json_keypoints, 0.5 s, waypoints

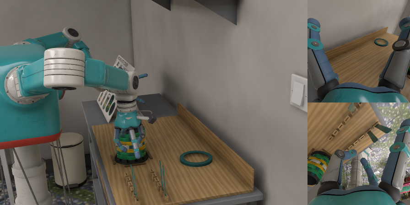R 308 -379 988, 1 1 -100, -100 3 -1, 17, tips 0 -15 123, 96 0 109, 0 15 123, -95 0 110. L 511 141 1012, 70 -70 -14, -43 -57 70, 126, tips 0 94 109, 92 0 111, 0 -94 110, -95 0 109. Base. Camera -1 -1533 1492, 31 91 -29, 94 -34 -4
{"right": {"points": [306.5, -379.7, 1107.9, 326.5, -379.6, 988.1, 289.8, -378.5, 987.6], "thumb": [0.0, -15.3, 123.3], "index": [96.1, 0.0, 108.7], "middle": [0.0, 14.8, 122.8], "ring": [-94.9, 0.0, 109.8]}, "left": {"points": [427.1, 225.4, 1029.1, 478.9, 99.2, 1062.7, 542.3, 182.7, 961.0], "thumb": [0.0, 93.8, 108.7], "index": [92.1, 0.0, 110.5], "middle": [0.0, -93.7, 109.5], "ring": [-94.6, 0.0, 109.0]}, "base": [0.0, 0.0, 0.000]}

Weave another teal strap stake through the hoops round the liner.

{"right": {"points": [302.7, -431.4, 1080.2, 322.8, -433.0, 960.4, 285.5, -429.6, 960.0], "thumb": [0.0, -15.3, 123.5], "index": [96.1, 0.0, 108.8], "middle": [0.0, 14.7, 123.4], "ring": [-96.0, 0.0, 108.9]}, "left": {"points": [426.9, 225.5, 1029.1, 478.8, 99.3, 1062.7, 542.2, 182.9, 961.0], "thumb": [0.0, 93.3, 108.8], "index": [93.8, 0.0, 109.2], "middle": [0.0, -94.0, 109.2], "ring": [-94.0, 0.0, 109.0]}}
